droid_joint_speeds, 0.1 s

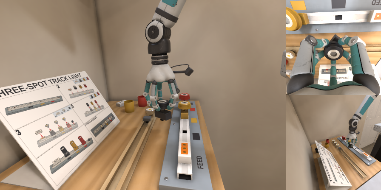R joints 4 28 119 0 34 -50, 514 -30 133, 0 0 -100, 69 72 0, 50, tips 0 -33 146, 32 -10 146, 20 27 146, -19 27 146, -31 -10 146. Torso joints 760. Base. Camera 314 497 318, 45 -86 -25, -89 -45 -8

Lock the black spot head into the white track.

[0.00, -0.18, 0.32, -0.03, -0.18, -0.69, 0.77, 0.000, 0.000, 0.000, 0.000, 0.000, 0.000, 0.000, 0.000, 0.000, 0.000, 0.000, 0.000, 0.000, 0.000, 0.000, 0.000, 0.000, 0.000, 0.00]
